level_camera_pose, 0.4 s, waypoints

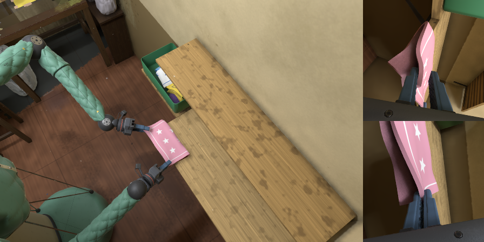R -88 1274 379, 65 31 69, 21 -95 23, 3. L -208 1272 565, 95 31 -5, 31 -95 -1, 19. Base. Camera 2079, -2 90 43, 100 2 0
R478819345565531569521405523003 L448818391595531495531405499019 B500500500

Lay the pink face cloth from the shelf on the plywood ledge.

R478819345565531569521405523005 L448817392595531495531405499020
